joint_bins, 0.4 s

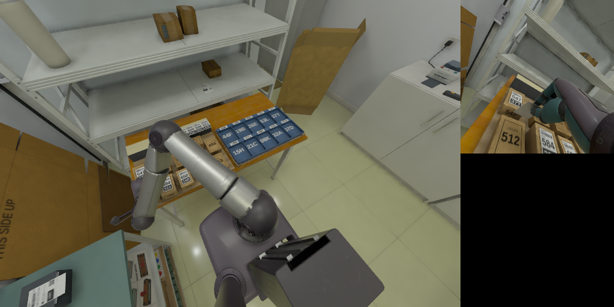R joints -26 74 42 102 43 -93 -32, 476 367 892, 57 2 -82, 82 -8 57, 0, tips 15 41 124, 17 52 126, 7 44 69, -10 41 61, -21 40 55. Torso joints 746. Base. Camera 4 122 1619, 49 -27 -83, -47 -88 0

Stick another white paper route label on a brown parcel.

127 130 127 127 128 127 129 0 128 128 128 128 128 128 128 128 128 128 128 128 128 128 128 128 128 128 128
